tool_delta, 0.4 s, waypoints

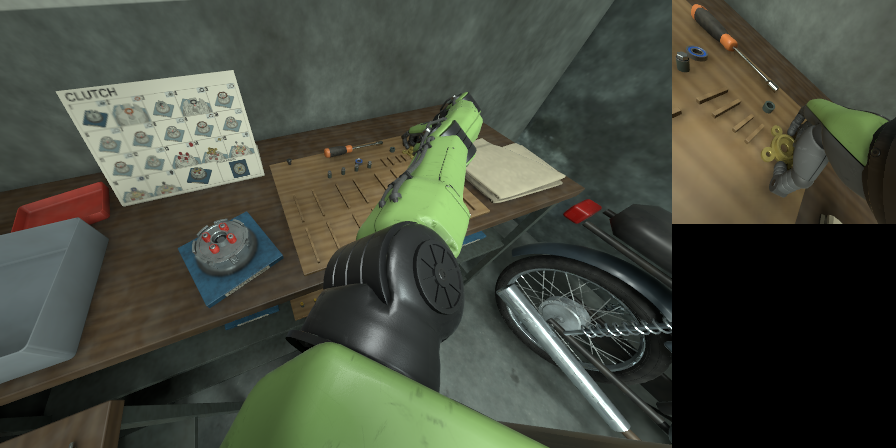R 281 490 708, 0 100 0, -55 0 84, 29, tips 16 16 107, 16 77 107, 6 44 74, -10 40 66. Base. Head -66 52. Camera 498, 0 79 61, 100 0 0

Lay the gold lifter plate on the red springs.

R500500501500500500492t501505499i501494500m500500500r500500499 B500500500
